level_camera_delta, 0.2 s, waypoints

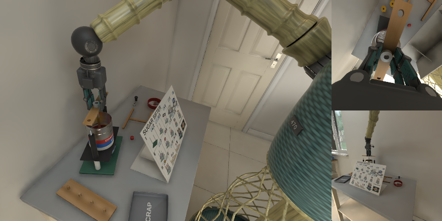R -217 405 519, 0 100 0, 100 0 1, 31. Base. Camera 720, 8 61 79, 99 -14 0

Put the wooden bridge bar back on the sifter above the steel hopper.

R498502498500498501490 B500500500
